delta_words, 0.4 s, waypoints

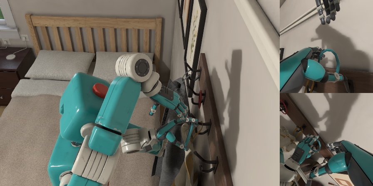R 66 470 454, 0 100 0, 100 0 -6, 63, tips 10 -8 81, 14 69 82, 3 70 83, -8 70 80, -19 69 68. L 134 560 457, 91 20 -36, -39 68 -61, 63, tips 14 3 82, 14 -76 78, 2 -65 82, -8 -65 80, -18 -74 63. Camera 2312, 0 66 75, 100 0 0

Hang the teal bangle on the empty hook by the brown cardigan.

R near 2 tipaway 0 L left 8 down 28 near 32 tipaway 1 tipleft 1 close 15t497494501i500500499m500504500r501507501l500500500
